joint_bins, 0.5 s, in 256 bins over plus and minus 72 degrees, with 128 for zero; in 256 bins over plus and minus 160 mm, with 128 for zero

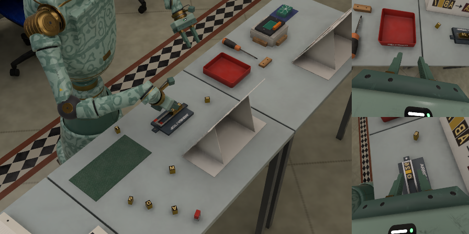R joints 39 30 -41 94 90 -81 -15, 508 -92 82, 19 62 -76, 96 -28 1, 37. L joints 3 70 -24 129 49 -49 43, 431 285 111, 64 -30 -70, -42 -91 0, 42. Torso joints 366. Base. Camera 1149 -1353 1474, -31 62 -72, 90 43 -1

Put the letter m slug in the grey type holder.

133 140 139 114 127 127 138 86 128 128 128 128 128 128 128 97 128 128 128 128
